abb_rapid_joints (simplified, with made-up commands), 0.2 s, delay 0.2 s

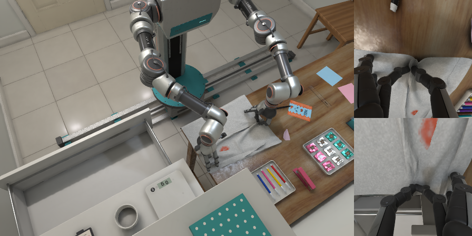R joints 93 22 -106 53 102 -82 29, 744 -290 768, -5 0 -100, 100 2 -5, 0, tips 0 -1 143, 23 84 143, 0 8 146, -23 83 143. L joints 90 -3 -115 21 -64 77 22, 747 46 768, 6 -7 -100, 100 1 6, 0, tips 0 4 145, 23 -86 141, 0 -13 146, -23 -88 141. Torso joints 528. Base. Camera 1056 -612 1857, -43 24 -87, 48 88 1
T_ROB_R: MoveAbsJ [92.7,21.7,-105.9,53.2,102.3,-82.2,29.1], v10, fine, tool0;
T_ROB_R: g_MoveTo 0.0;
T_ROB_R: Set_thumb [0.0,-1.4,143.2];
T_ROB_R: Set_index [23.0,83.8,142.6];
T_ROB_R: Set_middle [0.0,8.3,145.9];
T_ROB_R: Set_ring [-23.0,82.6,143.1];
T_ROB_L: MoveAbsJ [90.0,-2.6,-114.8,20.7,-64.0,76.8,21.7], v10, fine, tool0;
T_ROB_L: g_MoveTo 0.0;
T_ROB_L: Set_thumb [0.0,3.8,145.1];
T_ROB_L: Set_index [23.0,-86.4,140.9];
T_ROB_L: Set_middle [0.0,-12.7,146.2];
T_ROB_L: Set_ring [-23.0,-87.8,140.7];
Set_torso [527.8];
Set_base [0.0,0.0,0.0];

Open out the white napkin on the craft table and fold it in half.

T_ROB_R: MoveAbsJ [94.1,24.0,-106.0,58.3,101.7,-81.5,31.8], v150, fine, tool0;
T_ROB_R: Set_thumb [0.0,29.5,119.3];
T_ROB_R: Set_index [23.0,81.3,144.2];
T_ROB_R: Set_middle [0.0,-38.7,106.3];
T_ROB_R: Set_ring [-23.0,79.3,144.9];
T_ROB_L: MoveAbsJ [91.8,-0.4,-114.6,26.1,-64.7,76.1,24.6], v150, fine, tool0;
T_ROB_L: Set_thumb [0.0,-31.6,117.6];
T_ROB_L: Set_index [23.0,-79.6,144.4];
T_ROB_L: Set_middle [0.0,36.4,106.5];
T_ROB_L: Set_ring [-23.0,-87.1,141.2];
